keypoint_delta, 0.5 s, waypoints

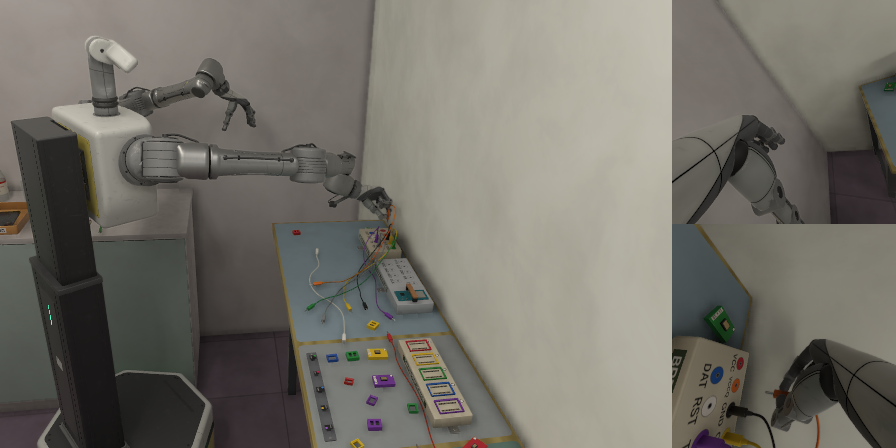R 230 790 1774, 70 61 -38, 53 -9 84, 0, tips 18 39 122, 20 60 124, 7 49 68, -11 47 60. L -335 567 2037, 0 100 0, -72 0 -69, 104, tips 9 10 133, 25 -112 135, 7 -113 135, -11 -113 131. Base. Camera 901, 2 42 91, 100 -5 0

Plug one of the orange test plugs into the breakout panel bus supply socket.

R500500498498502499502500506t500510496i500492496m500500500r500500500 L501500499499500501499500501 B500500500
